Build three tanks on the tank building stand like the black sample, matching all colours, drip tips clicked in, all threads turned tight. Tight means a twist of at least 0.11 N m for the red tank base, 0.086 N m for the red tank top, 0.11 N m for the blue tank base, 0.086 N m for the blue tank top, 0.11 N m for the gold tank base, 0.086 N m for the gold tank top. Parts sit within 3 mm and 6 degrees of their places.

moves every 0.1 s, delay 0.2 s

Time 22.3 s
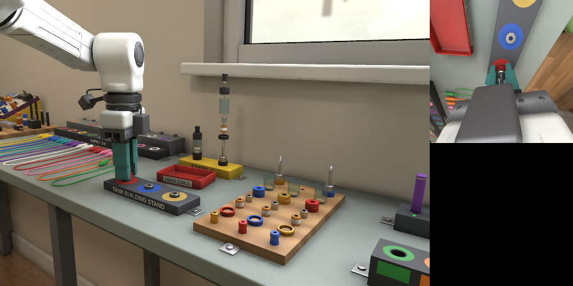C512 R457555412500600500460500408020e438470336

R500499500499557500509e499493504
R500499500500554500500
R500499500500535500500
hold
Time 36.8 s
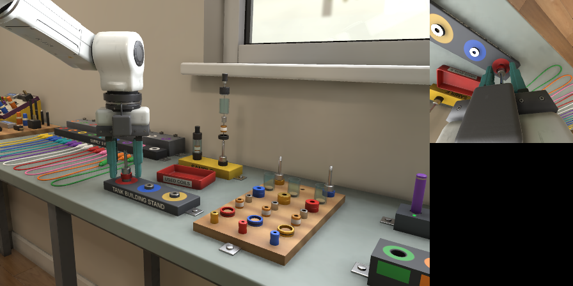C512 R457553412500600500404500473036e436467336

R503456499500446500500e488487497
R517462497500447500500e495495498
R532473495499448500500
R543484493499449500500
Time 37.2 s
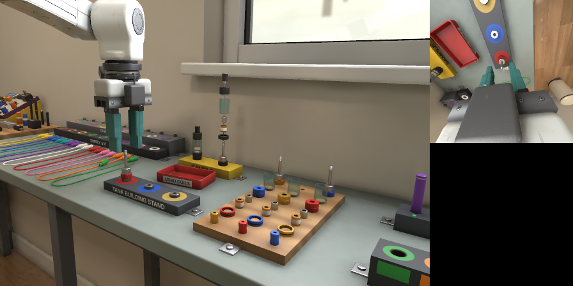C512 R460537412500600501450501413036e432463335

R547491492500449501500
R551496491500449500500
R551497491500448500500e521514509
R551498491500447500500e524513510
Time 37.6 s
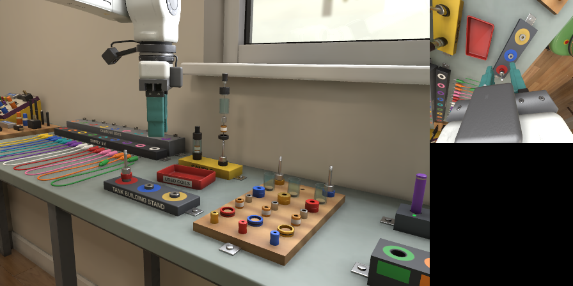C512 R479532409500600500521500402036e438467338

R553499491500447500500e527515510
R553500490500462500500e529513511
R553501490500483500500
R553501491500496500500
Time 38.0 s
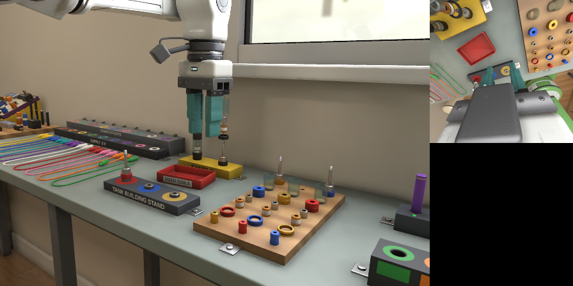C512 R501532406500600500578500438036e449473342

R553503491
R552503491
R552504490
R552506491e536500512
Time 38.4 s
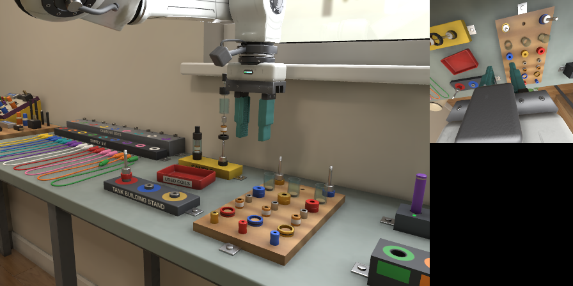C512 R523533404500600500581500441036e462475349

R552509491e537499511
R547511492e536500508
R540513493
R528513495
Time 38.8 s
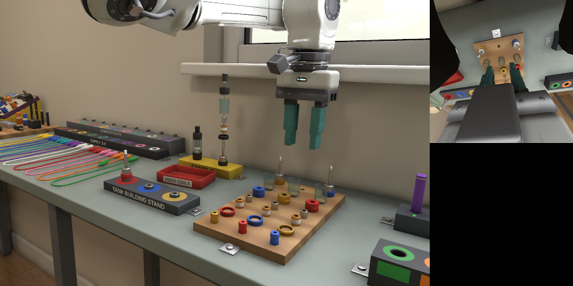C512 R545536401500600500580500441036e477475354

R517512497
R507508498
hold
hold
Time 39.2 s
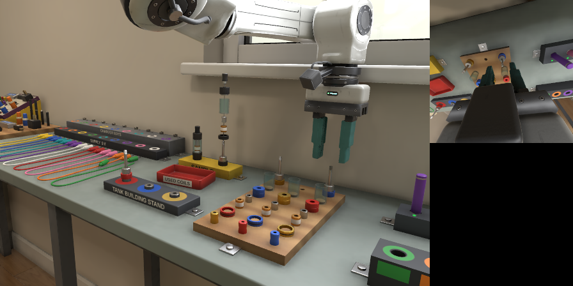C512 R553541400500600500580500441036e485476354

hold
R500507501
R500515501
R500522500
R500524499
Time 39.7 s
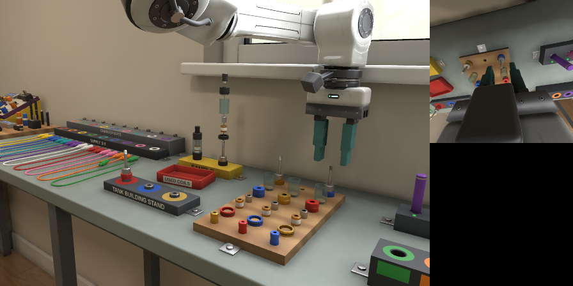C512 R554544400500600500580500441036e485477353

R500524499
R500521500
R499515500
R499510500
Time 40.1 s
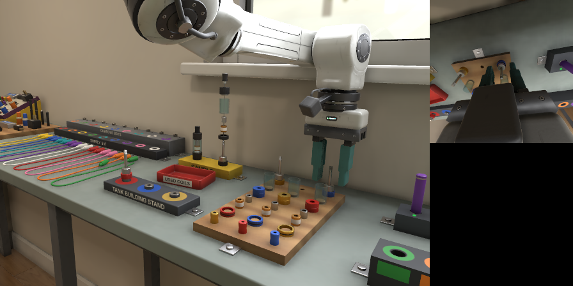C512 R553553400500600500580500441036e488481351

R500504500
hold
hold
R500500500500500500477
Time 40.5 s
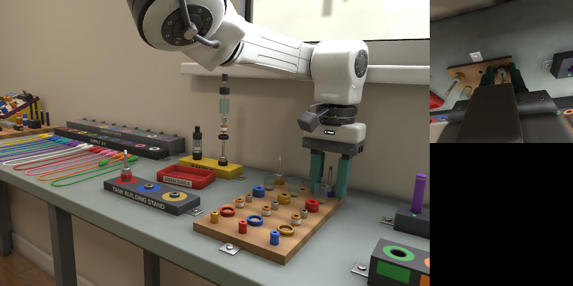C512 R553557400500600500580500441036e489482351

hold
hold
hold
hold
hold
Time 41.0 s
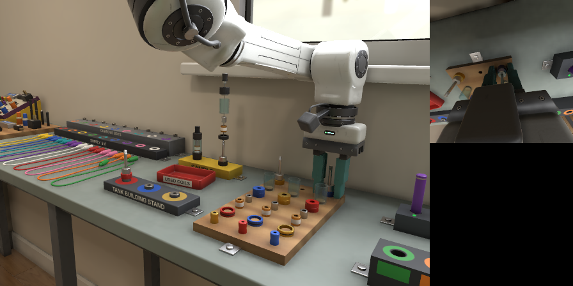C512 R553557400500600500580500441021e489482351

hold
hold
R500499500500500500490
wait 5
R500489499
R498477500e491491506
R489469501
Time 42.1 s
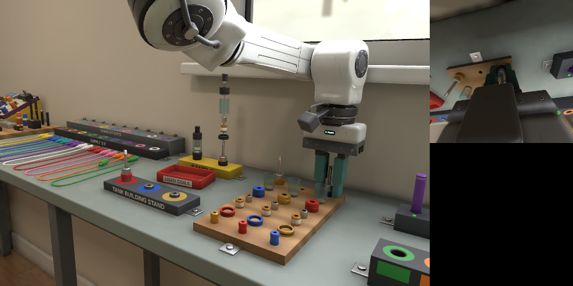C512 R553556400500600500580500441020e488481351

R478468502500496500500
R464476502500475500500
R452486503500453500500
R446494504499442500500e465515480
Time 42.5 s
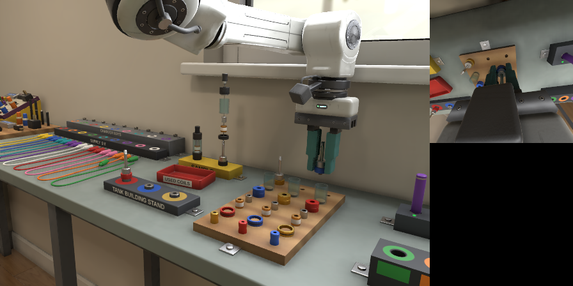C512 R545544400500600501588500452020e478479351

R445497504499441501500e468514479
R446499504500440501500e472515476
R446500504500440501500e476517474
R446500504500440500500e480516474
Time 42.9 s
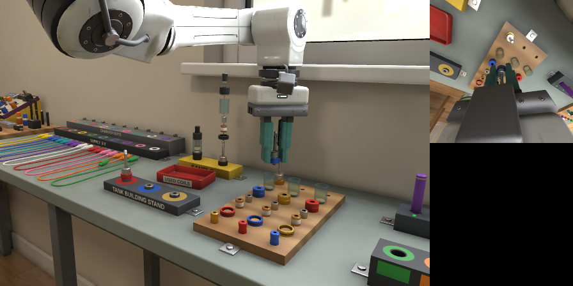C512 R522542401500600500594500535020e464486341

R446502504500440500500e484516475
R446503504500440501500e488514476
R446505504500440501500e491513478
R446507504500440501500e493512480
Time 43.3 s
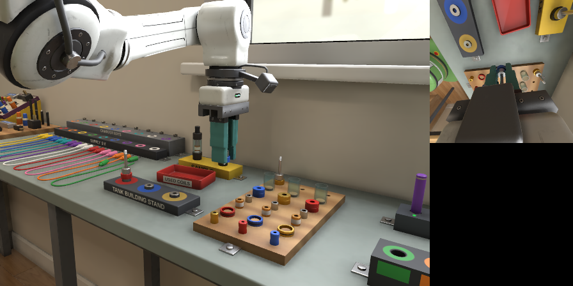C512 R499543402500600500533500594020e458493330

R448509503500440500500e496511482
R454512503500441501500e500510485
R462514503500445501500e503508489
R476515502500464501500
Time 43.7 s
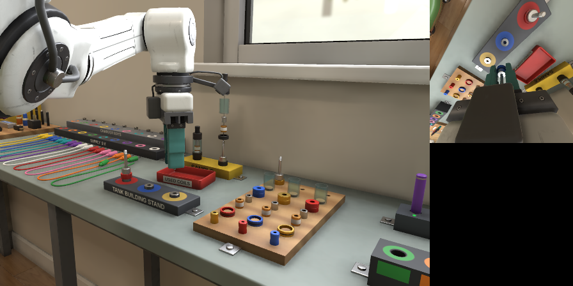C512 R477547402500600500449500586020e456497322

R487512501
R496508500
hold
hold
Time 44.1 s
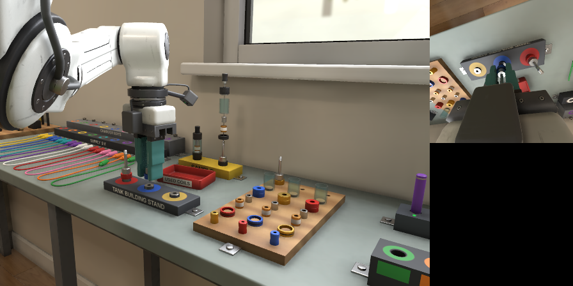C512 R470552402500600500425500566020e457499320

R500499500
hold
R500500500
R499502500
R499503499
R500503499
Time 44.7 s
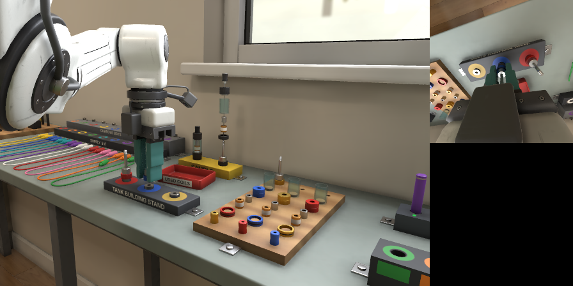C512 R470552403500600500425500566020e457499320

R500502500
R500502500
R500501500
hold
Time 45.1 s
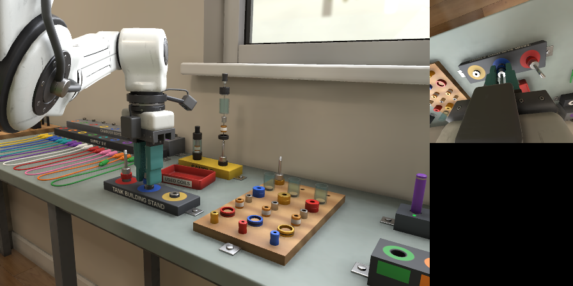C512 R470554402500600500425500566020e458499320

R500500500
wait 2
R500500500
R500501500500503500500
R500501500500522500500
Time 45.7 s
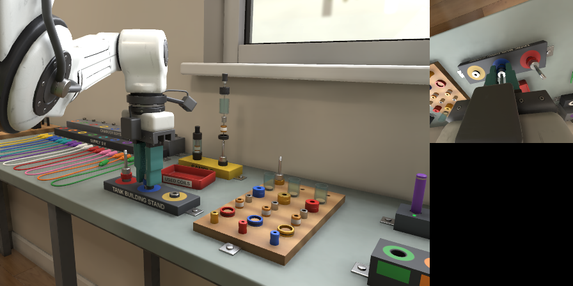C512 R470554402500600500425500566020e458499320

R500500500500544500500e488493502
R500500500500555499500
R500500500500556499500
R500500500500557500500e486489504
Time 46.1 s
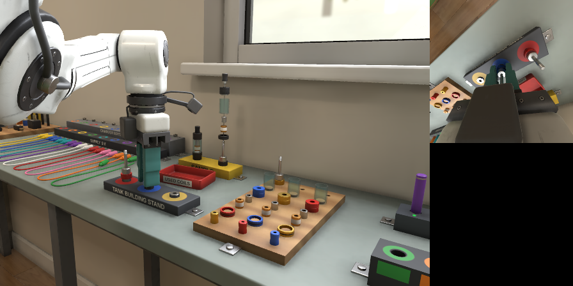C512 R470554402500600500468500595020e454497321

R500500499500557500500
R500500499500557500500
R500500499500557500500e487488506
R500500499499557500500
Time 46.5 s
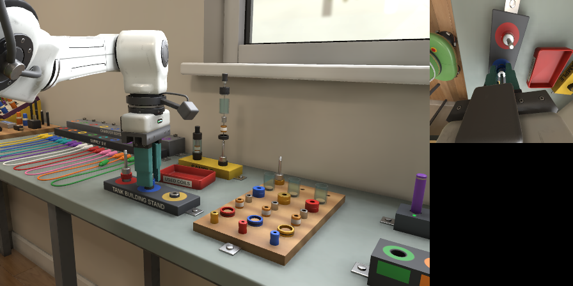C512 R470554403500600500547500588020e449493322

R500500499499557500500
R500500499500557500500
R500500499500557500500e489486506
R500500499499557500500
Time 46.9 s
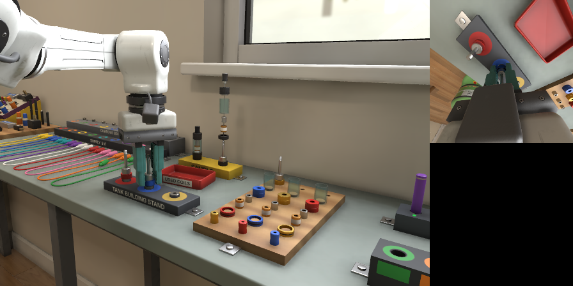C512 R470554403500600500597500525020e444488324

R499500499499556500500
R499500499500556500500
R499500499500557500500e491487507
R499500499499557500500
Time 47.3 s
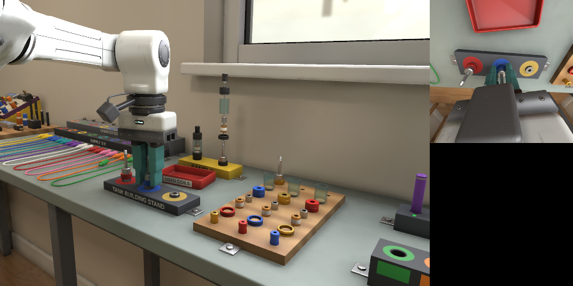C512 R470554403500600500584500446020e440483326

R499500499499557500500
R499500499500557500500
R499500499500557500500e495487507
R499500499500557501500
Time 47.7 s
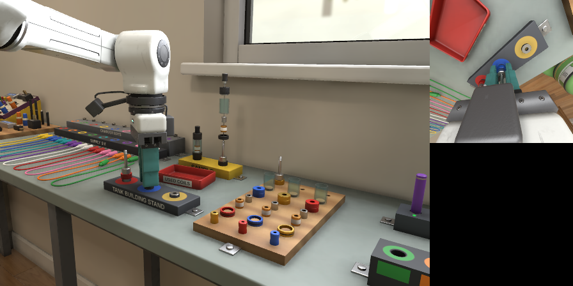C512 R470554403500600500517500402020e437478328

R499500500500557501500
R499500500500557500500
R499500500500557500510e496488507
R499500500500557501508
